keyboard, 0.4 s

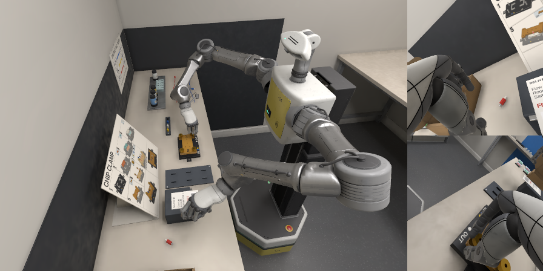R -75 840 948, 1 100 0, 38 0 -92, 7, tips 15 30 134, 19 60 133, 7 47 77, -11 44 69. L -50 747 398, -30 94 -16, 83 34 44, 34, tips 14 -16 125, 16 -86 127, 7 -47 80, -11 -43 71. Base. Camera 891, -2 67 74, 100 2 0

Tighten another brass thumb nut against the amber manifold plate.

R> d4 f1 w2 z16 thumb 0 1 0 index 0 -2 0 L> a1 f1 s2 B 1 0 0.1
